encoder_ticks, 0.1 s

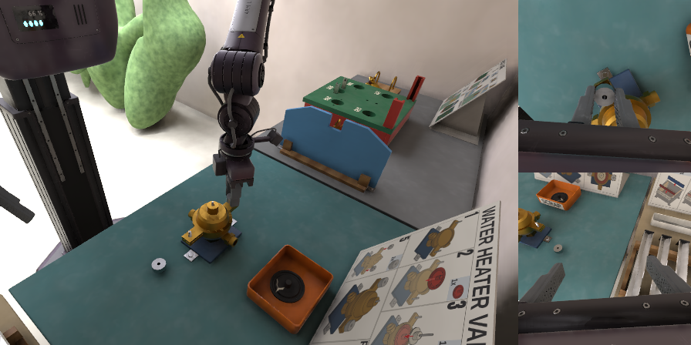R joints -22 127 -44 144 39 -18 -103, 385 -270 194, 74 30 -60, 42 -91 6, 110. L joints 97 25 -120 91 -63 6 32, 492 118 88, -1 0 -100, 83 -56 -1, 25. Torso joints 744. Base. Camera 799 -279 548, -42 68 -61, 80 59 11
1797,3497,1548,3685,2497,1842,879,110,3152,2329,684,3083,1331,2118,2414,25,744,0,0,2048

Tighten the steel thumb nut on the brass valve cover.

1799,3499,1547,3686,2496,1843,881,110,3186,2309,633,3091,1370,2145,2126,0,744,0,0,2048
